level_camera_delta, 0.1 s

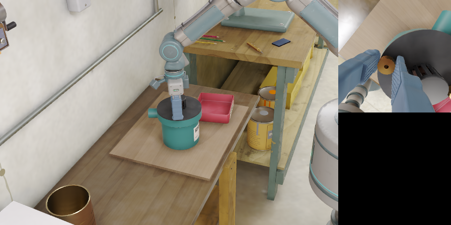R -26 845 1276, 1 100 1, -6 -1 100, 25. Base. Camera 1017, -4 55 83, 100 6 0

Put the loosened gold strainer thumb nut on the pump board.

R498500499499478500476 B500500500
